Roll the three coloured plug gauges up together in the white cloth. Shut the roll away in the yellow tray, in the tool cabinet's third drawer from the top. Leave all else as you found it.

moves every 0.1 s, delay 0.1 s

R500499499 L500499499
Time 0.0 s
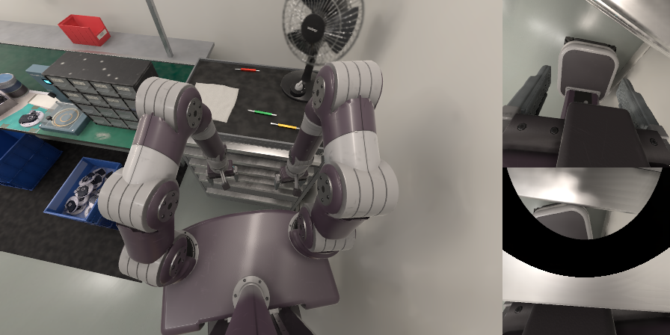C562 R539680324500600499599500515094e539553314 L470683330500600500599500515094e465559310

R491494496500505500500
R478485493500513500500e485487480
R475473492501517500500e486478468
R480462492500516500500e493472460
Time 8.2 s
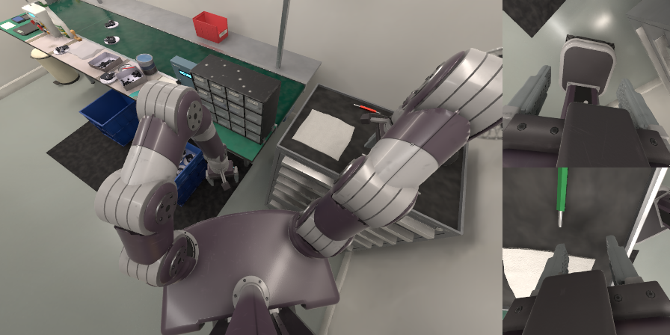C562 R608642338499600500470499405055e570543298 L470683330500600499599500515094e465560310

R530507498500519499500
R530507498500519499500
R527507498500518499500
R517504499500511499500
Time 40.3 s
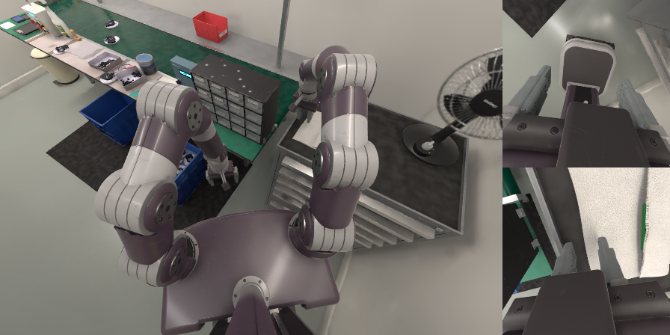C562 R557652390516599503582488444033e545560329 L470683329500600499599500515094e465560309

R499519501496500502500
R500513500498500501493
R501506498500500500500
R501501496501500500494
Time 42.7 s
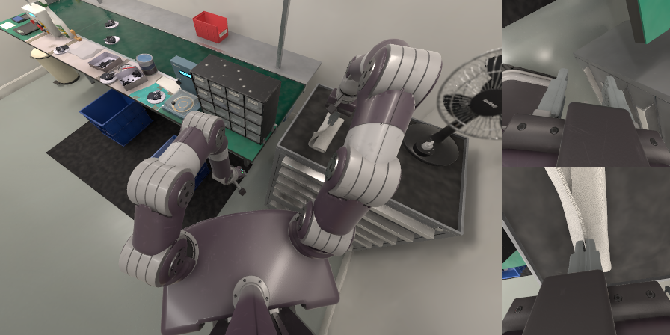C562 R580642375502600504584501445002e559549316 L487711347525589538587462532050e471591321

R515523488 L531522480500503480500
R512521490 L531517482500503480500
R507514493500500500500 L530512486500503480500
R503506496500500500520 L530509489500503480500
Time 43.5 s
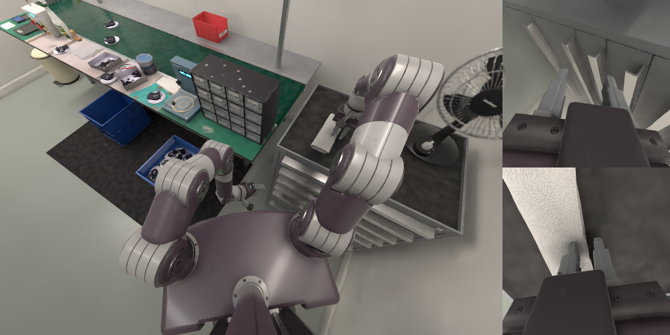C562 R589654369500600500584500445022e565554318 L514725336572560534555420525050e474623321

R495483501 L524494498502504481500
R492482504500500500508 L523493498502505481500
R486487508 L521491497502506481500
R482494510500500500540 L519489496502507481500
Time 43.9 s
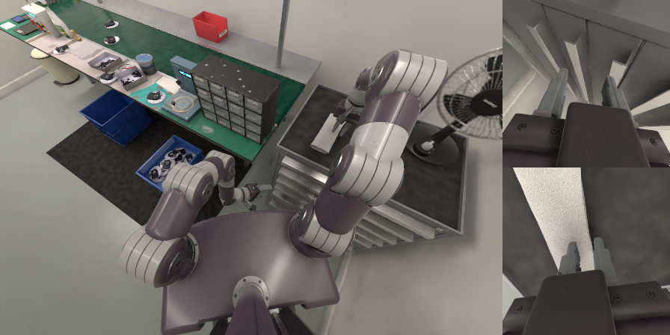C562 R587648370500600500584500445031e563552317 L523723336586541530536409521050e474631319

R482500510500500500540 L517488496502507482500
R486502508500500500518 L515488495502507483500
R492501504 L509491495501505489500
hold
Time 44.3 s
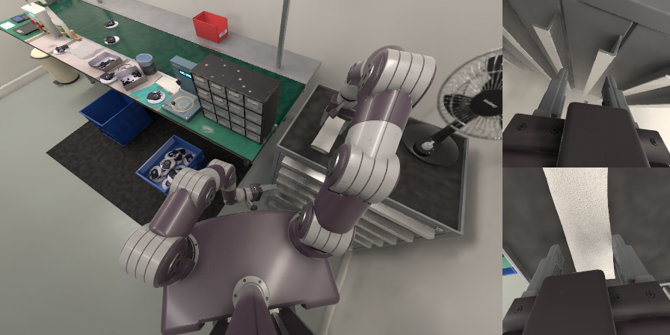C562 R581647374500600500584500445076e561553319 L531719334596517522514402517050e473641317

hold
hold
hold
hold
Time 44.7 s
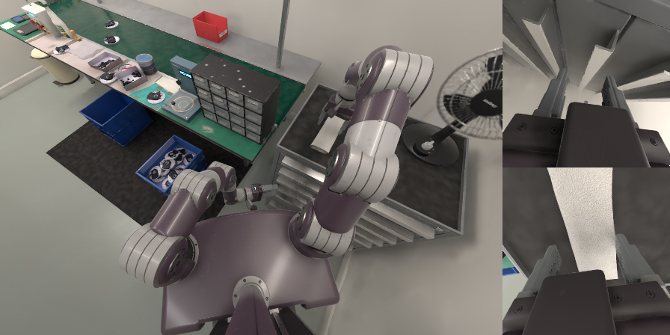C562 R580648375500600500584500445078e560553319 L532718334597514521510402516050e473642316

hold
hold
L499498498
hold
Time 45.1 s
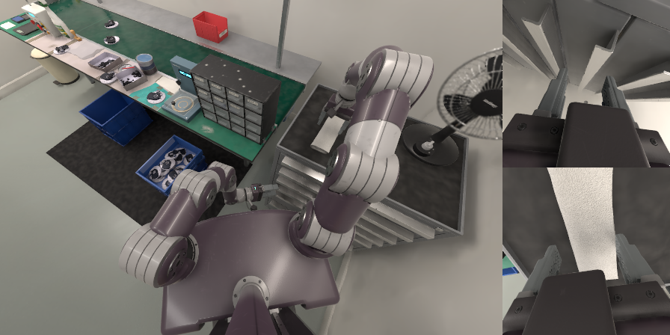C562 R580648375500600500584500445078e560553319 L532718334597514521510402516050e473642316

L499499499
hold
hold
R500509498
R501520497
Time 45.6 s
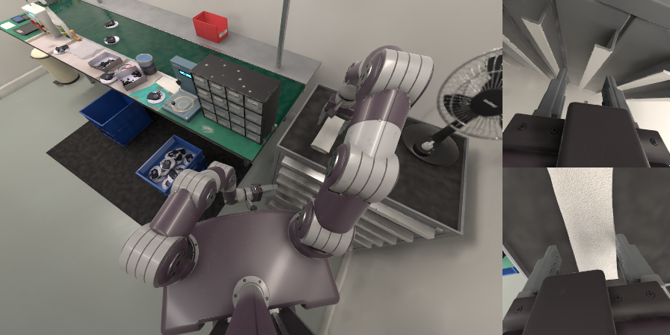C562 R580649375500600500584500445078e560553320 L532718334597514521510402516050e473642316

R501525498
R500522499
R499514499
R499507498
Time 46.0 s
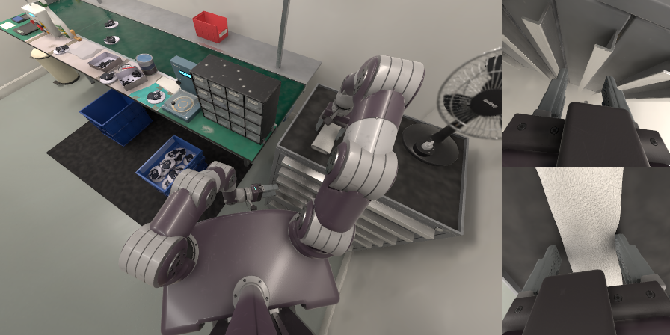C562 R581658374500600500584500445078e562558323 L532718334597514521510402516050e473642316

R499503498
hold
hold
R499502499500500501495
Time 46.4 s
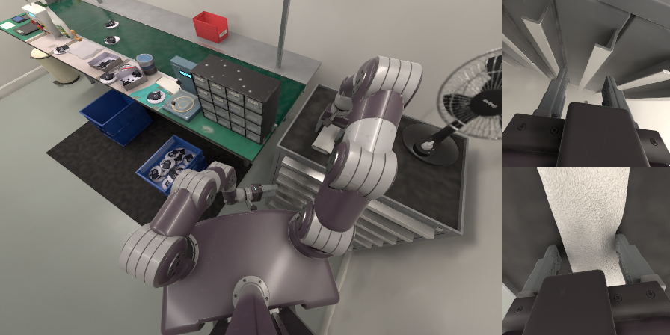C562 R581658375501600500584499445078e562558323 L532718334597514521510402516050e473642317

hold
R499501499500500501495
hold
R498502499501500501495
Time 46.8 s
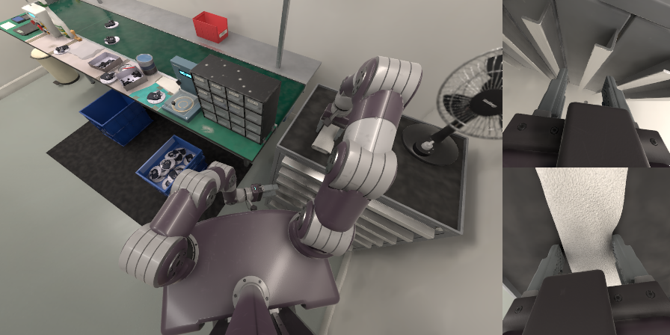C562 R581658375500600499584499445069e562558323 L532718334597514521510402516050e473642317

hold
R499501499500500501495
hold
R498502499500500501495
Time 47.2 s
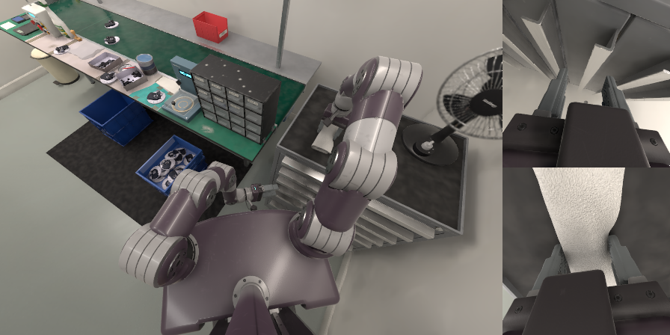C562 R581658375500600499584499445060e562558323 L532718334597514521510402516050e473642317

hold
R498501499501500500495
hold
R498502499500500501495
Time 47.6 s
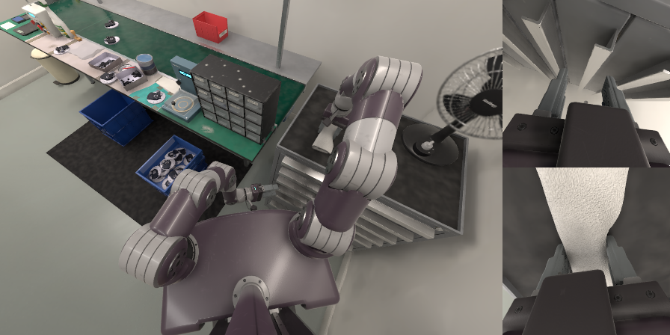C562 R581658375501600500584499445053e562558323 L532718334597514521510402516050e473642317

hold
hold
R499501498
R499501498501500501495
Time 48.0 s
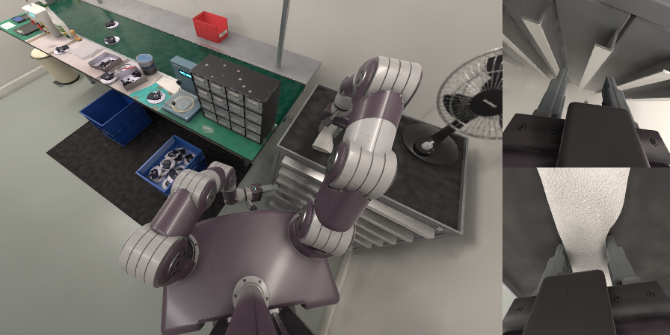C562 R581658375500600500584499445051e562558323 L532718334597514521510402516050e473642317

R499500499
R499499499500500500500
R499498499
R498498499500500500505
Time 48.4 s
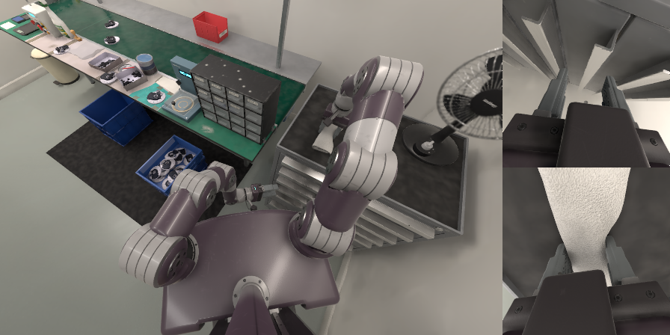C562 R581658375500600500584500445050e562557323 L532718334597514521510402516050e473642317

R498498499
R499497499500500500495
R499496498
R499495498500500500495
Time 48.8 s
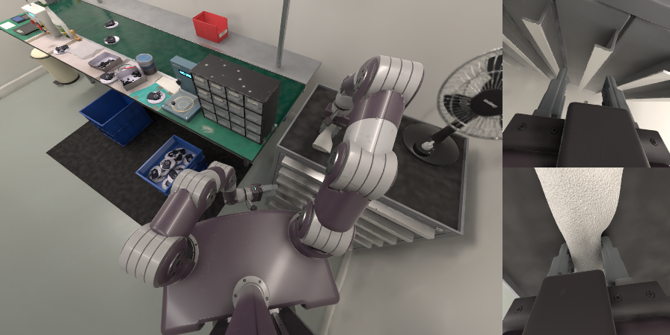C562 R581657374500600500584500445041e562557322 L532718334597514521510402516050e473642316

hold
R499499499500500500495
hold
R499500499500500500495
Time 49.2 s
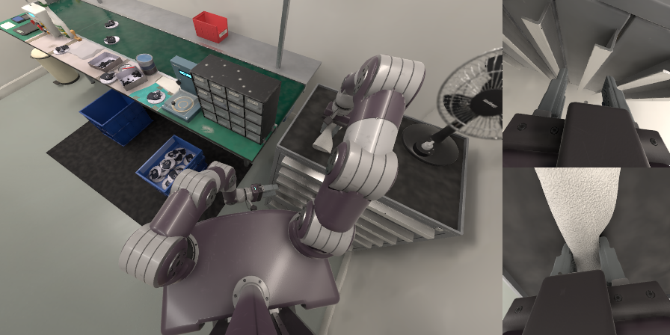C562 R581656374500600500584500445035e562557322 L532718334597514521510402516050e473642316

hold
R499501499500500500495
R499501499
hold
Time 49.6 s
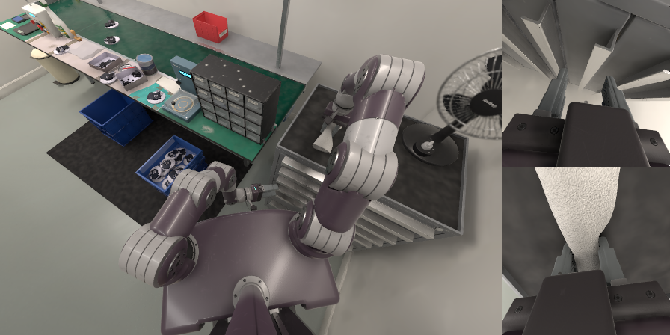C562 R581656375500600500584500445034e562557322 L532718334597514521510402516050e473642317

R499500499
hold
R499499499
R499499499500500500505
R499499499
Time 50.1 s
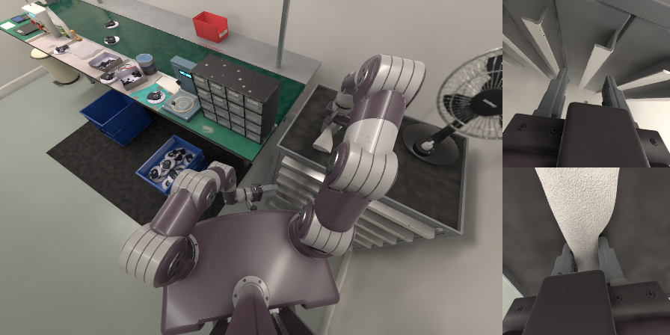C562 R581656374500600500584500445033e562556322 L532718334597514521510402516050e473642317

R499500499500500500505
R499501499500500500505
R499501499500500500505
R499501499500500500505
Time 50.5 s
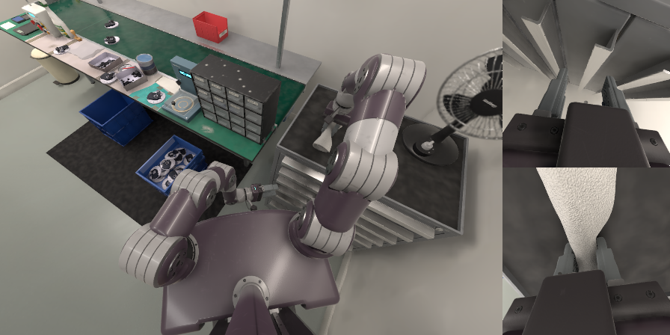C562 R581655375500600500584500445027e562556322 L532718334597514521510402516050e473642317

hold
R499502498500500500505
hold
R500502498500500500505
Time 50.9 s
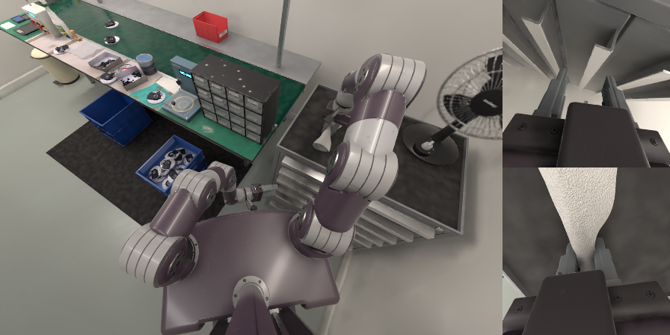C562 R581655375500600500584500445024e562556322 L532718334597514521510402516050e473642316

hold
R499502498500500500505
hold
hold
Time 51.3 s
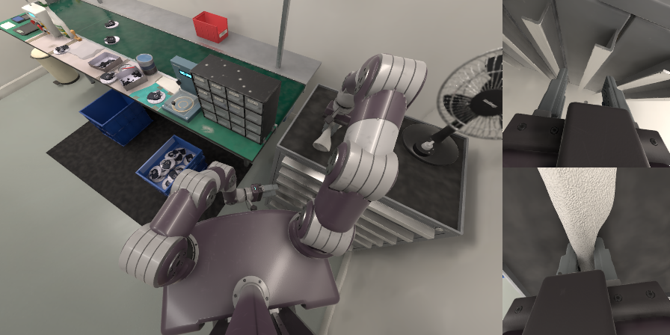C562 R581655375500600501584501445023e562556322 L532718334597514521510402516050e473642317

R500502498499500500500
hold
R500498498 L501499502
R499488498 L505498508
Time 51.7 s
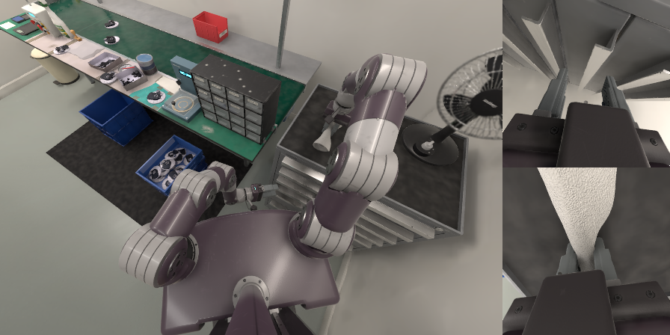C562 R581655375499600500584501445023e562556322 L532718334597514521510402516050e473642317

R498478497499501500500 L508497514
R496472496499502500500 L509496517
R492474492499503500500 L509497516
R486480485498506501500 L509497516
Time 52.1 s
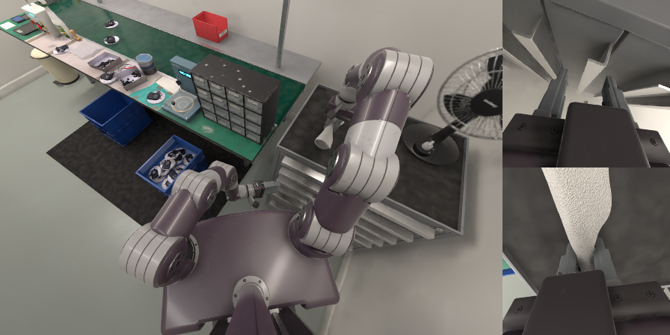C562 R580648374499600499583500444023e560553319 L535717339597513520510402516050e474642317

R482487481497508501500 L508497514500500500460
R480494478496508501500 L505498509500500500460
R479498477496508501500 L503499505500499500462
R479500478496508502500
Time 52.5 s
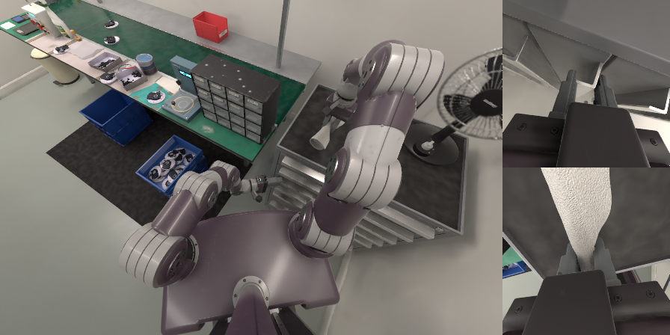C562 R574642367499600496577498436023e557547313 L538716345597513520510402516028e475643317

R480501479496508502500
R479501479496508502500
R479500478496508501500 L500500501
R479500478497508501500 L496500495499500501500
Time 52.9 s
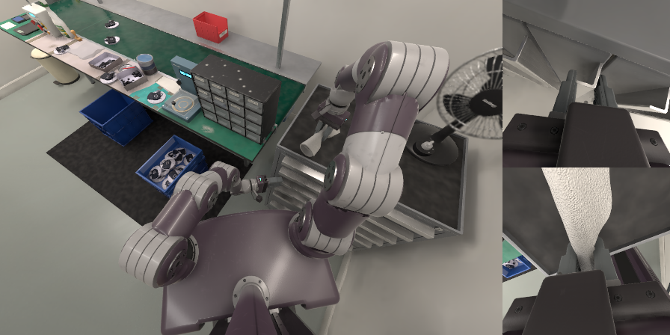C562 R565643358496600491569496428023e553544309 L539716345597512520509402516027e475643318

R479500478497508502500 L491500487499501501500
R478499477496508502505 L485500477499502501500
R477498476496508501500 L479500467498504501500
R476498475497508501500 L473501458497505501500
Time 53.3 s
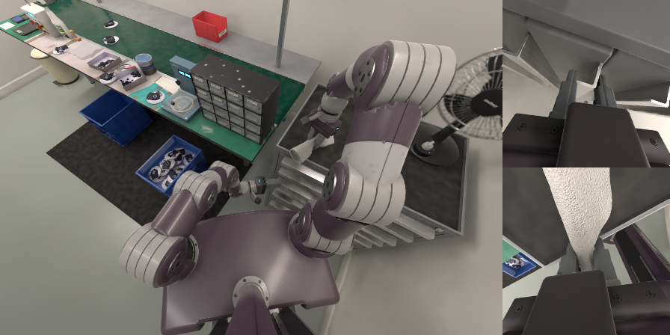C562 R555644347493599486559493420023e547541301 L534716339597512520509401514027e472642316

R477499476497507501500 L472501457497506501500
R478500478497507502500 L472501457497506501500
R482501483497507502500 L473502458497506501500
R489500490 L472502457497506501500
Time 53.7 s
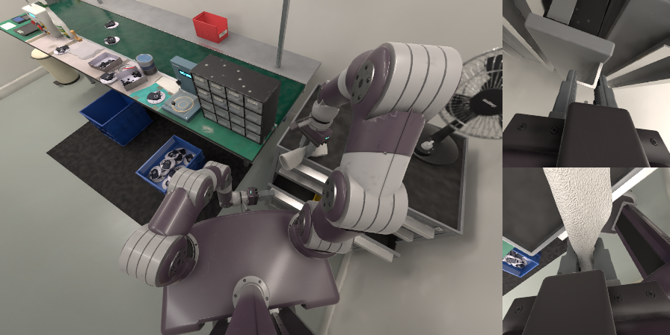C562 R547644339491598484551491415023e546539299 L526716325598510515508401514027e468642317

L471502456497506502500
L470502455497506502500
L471503456496507502500
L471503457496508502500
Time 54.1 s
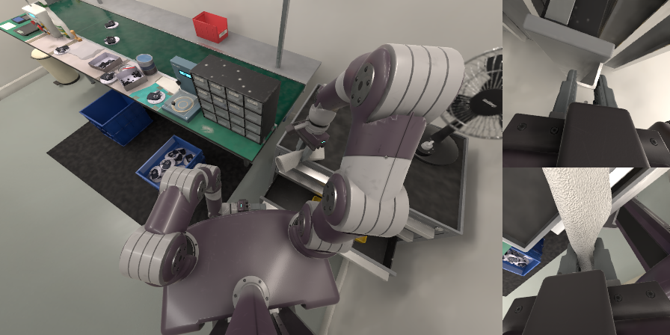C562 R545644337489598483548490413023e545539298 L515716308599509507508401514027e459644316

L473503460496507502500
L477503466496506502500
L483503475496505503500
L487503482496504503500
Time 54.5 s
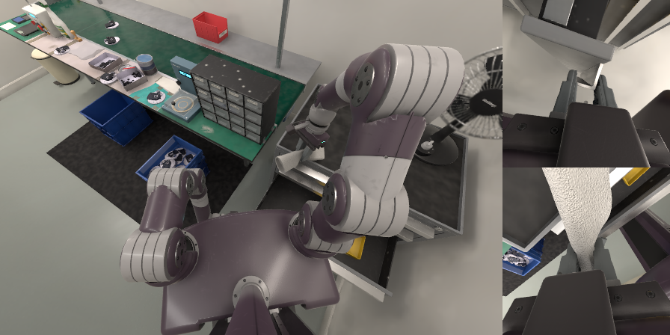C562 R545644337489598483548490413023e545539298 L505716292600507498507401513027e445647314

L491503488
hold
hold
hold
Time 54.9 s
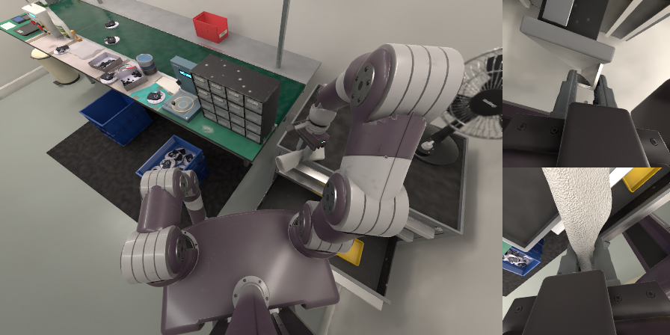C562 R545644337489598483548490413023e546539298 L503716287600506495507401513027e441648312

hold
hold
hold
R498498500
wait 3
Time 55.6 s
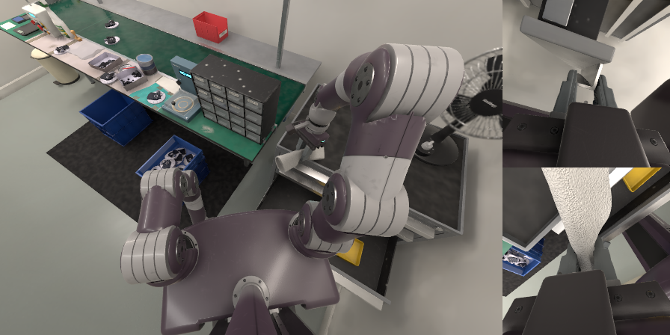C562 R545644337489598483548490413023e545539298 L503715287600506495507401514027e441648312

hold
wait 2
R497500493499508498500 L500503503
R495502487498516497500 L503503508497499503500
R495502485498519497500 L507503513497498504500
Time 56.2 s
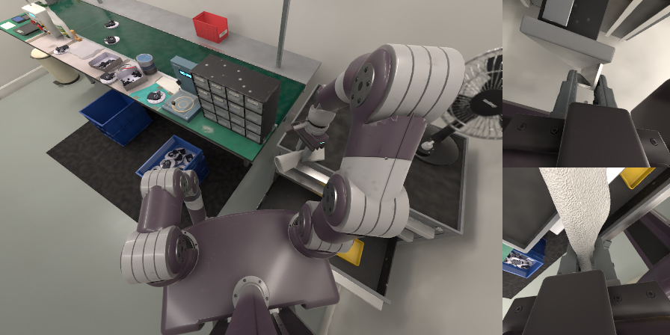C562 R544644336489598483541488410023e546539298 L503715287600506495507401514027e441648313

R497503486498518497500 L508503514497497504500
R498503487497518497500 L507503513
R497503487497519497500e499497496 L505503511497497504500
R497504487498519497500e499497496 L503503508
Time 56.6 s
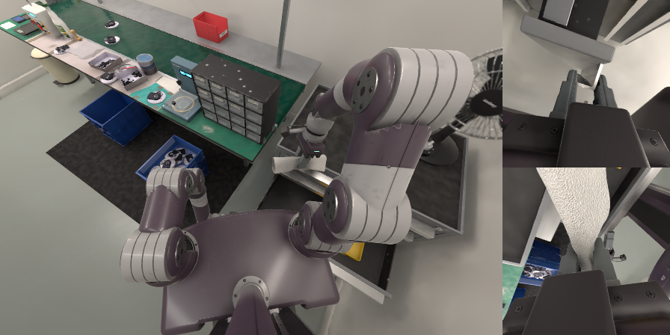C562 R543646330489598482515484402022e545538295 L506716292600507495507401514027e447647314

R499507487498518497500e500499497
R503516484499517497505e502502499 L500503502
R508525481501517496500e504505503
R514535480502516495500e507510511
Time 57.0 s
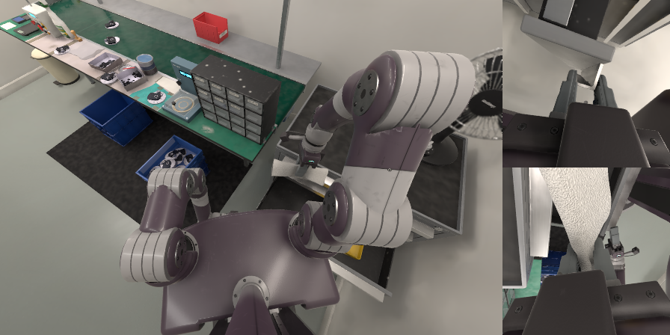C562 R544653322489598484485482403022e545539294 L506716293600507496508401514027e448647315

R519542480503514494500e511515520
R521545480503513494500
R522544480503513494500
R527540478503511495500
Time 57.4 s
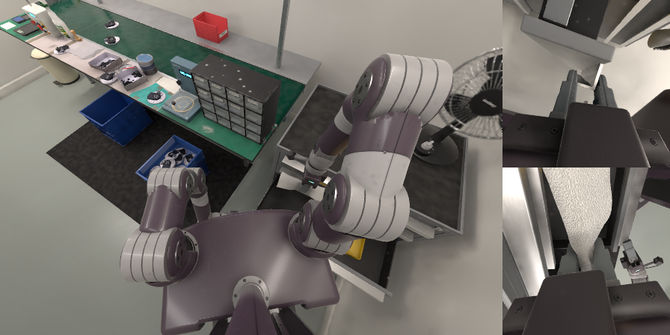C562 R552672314494599489464488408022e552547304 L506716293600507496508401514027e447646315

R532536476503508497500
R535532474502505497500
R537529473502503497500
R536529473501502497500
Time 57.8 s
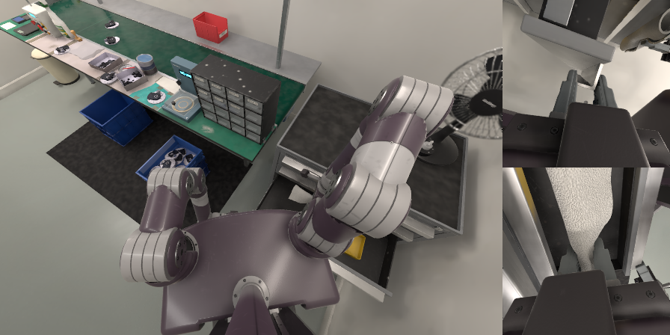C562 R565684305495600493456492411022e563556306 L506716293600507496508401514027e447646315

R535529473501503498500
R537528473501503498500
R537529472501502497500
R536531473503500496500
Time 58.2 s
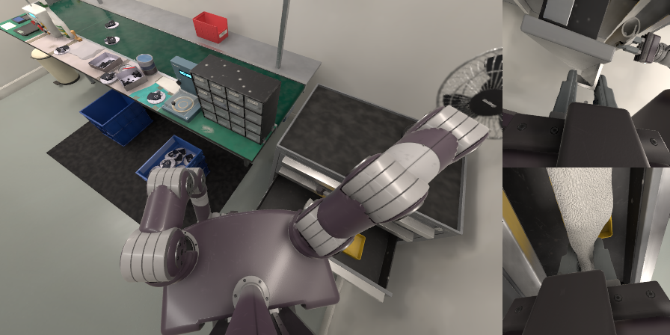C562 R582698292496600496452495413022e592571299 L506716293600507496508401514027e447646315

R533532475504499496500
R527535479505499495500
R520536483505499495500
R510534490504500496500
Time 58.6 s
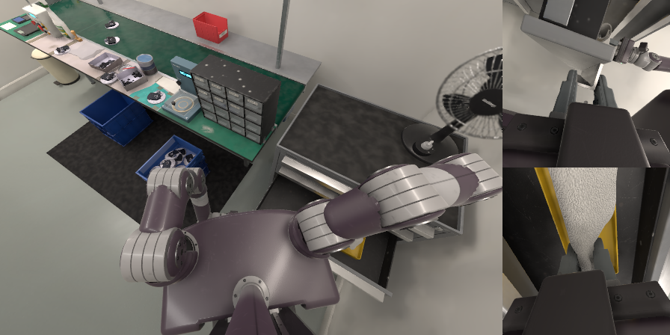C562 R594713284501600504452504412022e605587284 L506716293600507496508401514027e447646315

R504530497503500497505
R500527500502499498500
R500523500
R500516500
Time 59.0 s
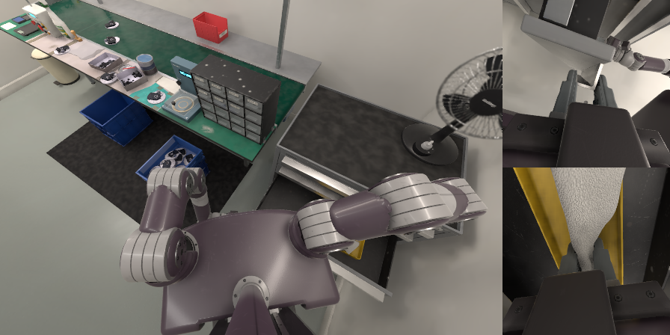C562 R595724283503600507453508412022e607597281 L506716293600508496508401514027e447646315

R499509500500500499510
R500506501500500500509
R500505501500500500506
R500504500
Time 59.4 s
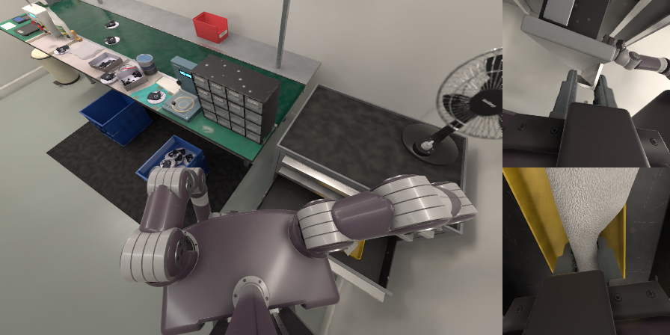C562 R595728283504600507453508412036e608603281 L506716293600508496508401514027e447646315

R499504500500500500508
R499504500
R500503500500500500508
hold
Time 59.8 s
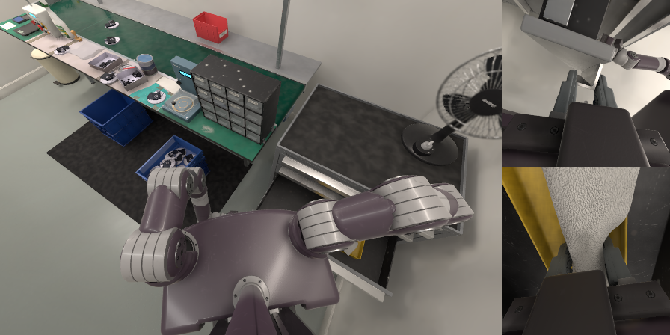C562 R595730283504600508452508412053e608605281 L506716293600508496508401514027e447646315

R500500501500500500509
hold
R499498500
R499491499
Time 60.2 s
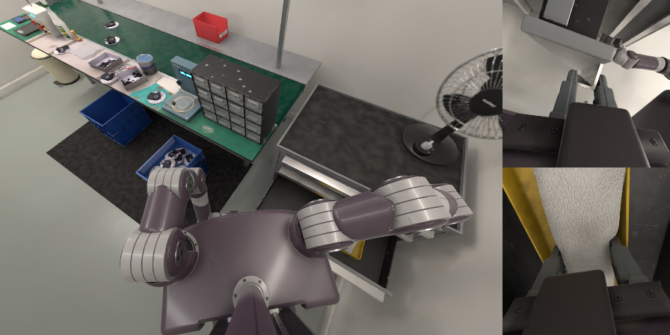C562 R595730283504600508452508412062e608605281 L506716293600507496508401514027e447646315

R499483499
R498480499
R498479499
R499475499 L500503502498498503500
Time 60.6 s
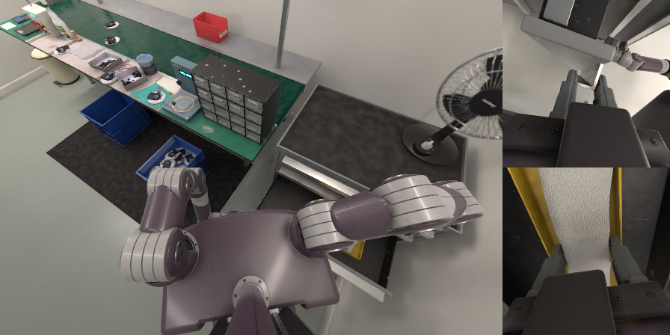C562 R595724282504600508452509412062e608599280 L506716293600507496508401514027e447646315

R499471500499500500500
R499468500
R499470500499500501500
R499481500
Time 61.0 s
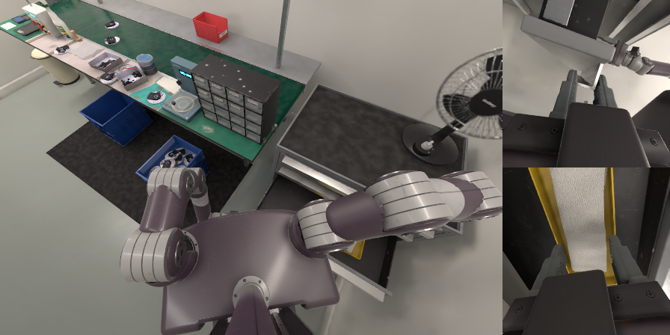C562 R594711282504600507453508412062e605587280 L507716293600507497508401514027e448646315

R499493500
hold
hold
hold
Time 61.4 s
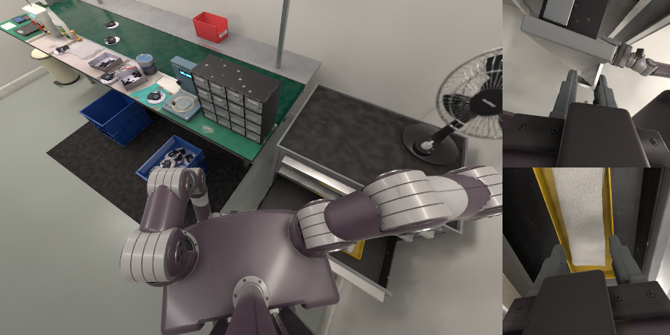C562 R594708282503600506452507412062e604582280 L506716293600507497508401514027e447646315

hold
R500499501 L499503501497499503500
R501500501
hold
hold
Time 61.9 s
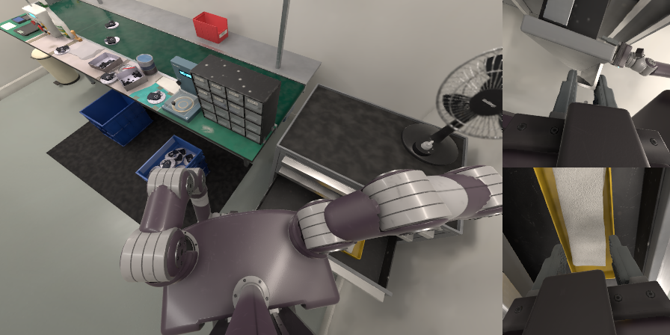C562 R594708282503600506452507412062e604582280 L506716293600507497507401514027e447647315

R499499501
hold
R498491499 L501503505497498503500
R496477495 L505503511497497503500
R495467493 L510503519498496504500
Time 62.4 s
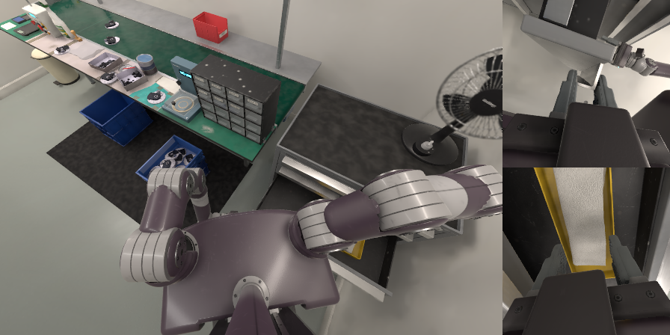C562 R594706282503600506452507412062e602578279 L507716294600507497507401514027e449646315

R495465493 L514503525498494504500
R496473494 L518503532498493504500
R498487497 L522502538498492504500
L525502542498492504500
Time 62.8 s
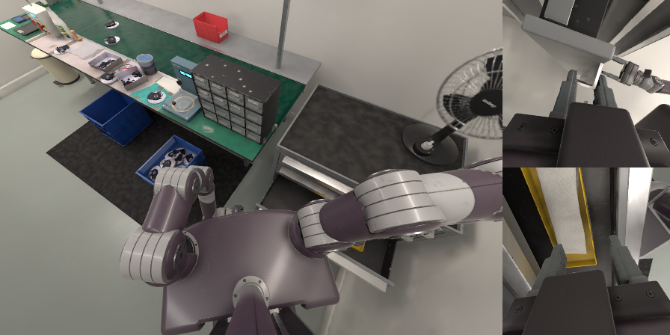C562 R593694279504600507452508412062e598567276 L513716303600508502507401514027e456645317

L525502543497493504500
L525502543497494503500
L525501543498494503500
L525501542498493503500
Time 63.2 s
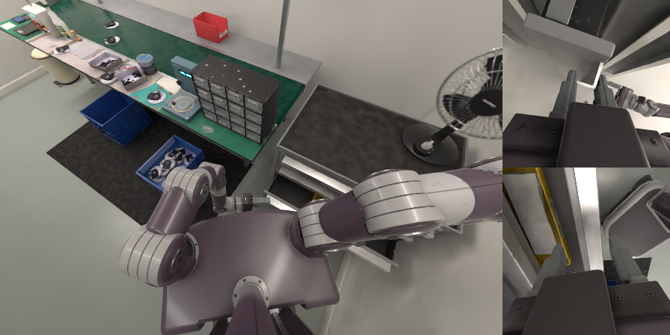C562 R592693279503600506452507412062e597566276 L523716320599509510508401514027e466643318

L524501541498493503500
L522501537498494503500
L518500531497495503500
L513500523497496503500
